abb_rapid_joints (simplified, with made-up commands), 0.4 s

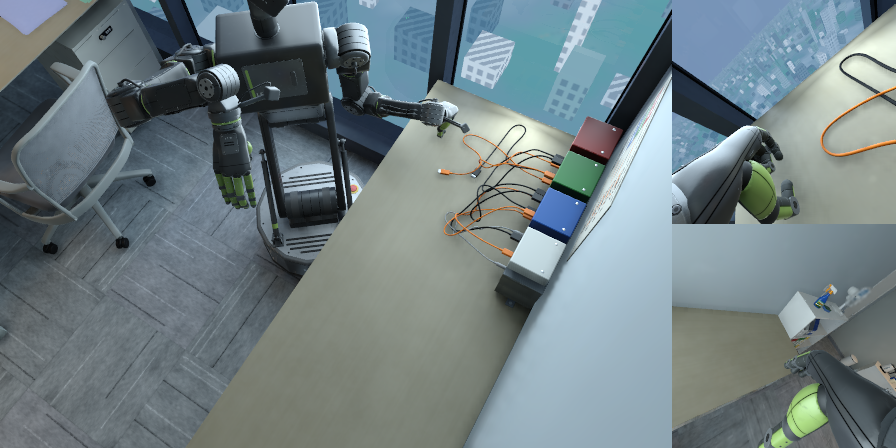R joints 123 19 -77 79 -96 101 -121, 501 -50 526, 0 0 -100, 100 0 0, 96, tips 15 -12 123, 21 106 124, 4 106 125, -13 107 122, -28 104 102. L joints -14 -1 55 124 -29 -112 76, 71 514 11, -3 -1 -100, 79 -61 -2, 17, tips 17 -24 106, 17 -69 108, 6 -44 74, -10 -40 66, -22 -39 59. Torso joints 473. Base. Camera 1136 160 1526, -45 -3 -89, 10 99 -8
T_ROB_R: MoveAbsJ [122.7,18.9,-77.0,79.1,-96.2,100.6,-120.8], v10, fine, tool0;
T_ROB_R: g_MoveTo 96.0;
T_ROB_R: Set_thumb [15.0,-12.0,123.1];
T_ROB_R: Set_index [21.1,105.7,124.2];
T_ROB_R: Set_middle [4.0,106.3,125.3];
T_ROB_R: Set_ring [-12.5,106.7,121.6];
T_ROB_R: Set_little [-28.2,104.4,102.2];
T_ROB_L: MoveAbsJ [-14.5,-1.1,54.9,124.5,-29.1,-112.2,76.0], v10, fine, tool0;
T_ROB_L: g_MoveTo 17.3;
T_ROB_L: Set_thumb [16.8,-24.3,106.1];
T_ROB_L: Set_index [17.2,-69.5,107.8];
T_ROB_L: Set_middle [6.2,-43.8,74.0];
T_ROB_L: Set_ring [-9.8,-40.2,65.9];
T_ROB_L: Set_little [-21.5,-39.3,59.4];
Set_torso [473.5];
Set_base [0.0,0.0,0.0];

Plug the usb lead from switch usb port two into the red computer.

T_ROB_L: MoveAbsJ [-11.9,-0.7,56.9,127.3,-31.5,-114.8,70.9], v60, fine, tool0;
T_ROB_L: g_MoveTo 17.4;
T_ROB_L: Set_thumb [17.1,-23.7,106.8];
T_ROB_L: Set_index [17.8,-69.8,108.0];
T_ROB_L: Set_middle [6.2,-43.5,73.6];
T_ROB_L: Set_ring [-9.9,-40.1,65.2];
T_ROB_L: Set_little [-21.4,-39.1,59.5];
Set_base [-0.1,0.1,0.0];
